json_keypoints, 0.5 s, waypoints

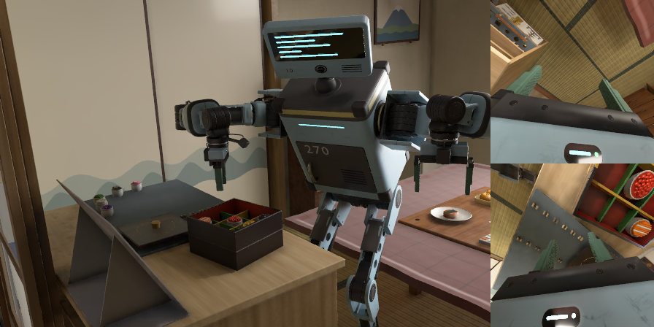R 503 -180 157, 0 0 -100, 85 52 0, 59. L 355 446 188, 0 0 -100, -25 97 0, 110. Base. Camera 1615 773 613, -77 -59 -26, -59 80 -6
{"right": {"points": [503.9, -179.2, 277.2, 469.9, -199.9, 157.4, 537.0, -159.1, 157.1]}, "left": {"points": [354.3, 445.1, 308.1, 338.6, 508.5, 188.2, 370.8, 382.6, 188.0]}, "base": [0.0, 0.0, 0.000]}

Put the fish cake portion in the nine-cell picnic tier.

{"right": {"points": [460.4, -365.9, 261.1, 423.1, -382.0, 141.6, 494.8, -349.9, 140.7]}, "left": {"points": [354.4, 445.2, 308.2, 338.7, 508.6, 188.4, 370.9, 382.7, 188.0]}, "base": [0.1, -0.1, 0.000]}
